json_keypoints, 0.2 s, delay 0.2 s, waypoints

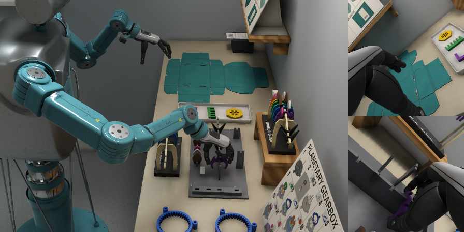R 645 -238 52, 8 -1 -100, 98 -16 9, 37, tips 15 10 125, 15 82 126, 6 44 74. L 471 307 187, 21 0 -98, -98 0 -21, 96, tips 15 12 123, 21 -106 124, 4 -106 125. Base. Camera 360 -1424 1013, 9 84 -54, 99 -11 0
{"right": {"points": [634.7, -236.2, 171.2, 616.6, -233.0, 49.1, 673.0, -242.4, 54.0], "thumb": [15.3, 10.2, 124.7], "index": [15.0, 81.7, 125.6], "middle": [6.3, 43.5, 74.3]}, "left": {"points": [446.3, 307.8, 304.5, 414.2, 307.6, 175.1, 527.7, 307.4, 198.9], "thumb": [15.2, 12.0, 123.1], "index": [21.2, -105.6, 124.2], "middle": [4.1, -106.2, 125.3]}, "base": [0.0, 0.0, 0.000]}

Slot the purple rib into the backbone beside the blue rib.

{"right": {"points": [633.9, -236.0, 179.2, 625.1, -234.5, 57.8, 664.8, -241.1, 61.6], "thumb": [16.2, 25.5, 122.5], "index": [16.2, 65.2, 123.5], "middle": [6.4, 43.6, 69.0]}, "left": {"points": [446.0, 307.7, 304.0, 413.8, 307.7, 174.7, 527.4, 307.4, 198.5]}, "base": [0.7, -0.1, 0.000]}
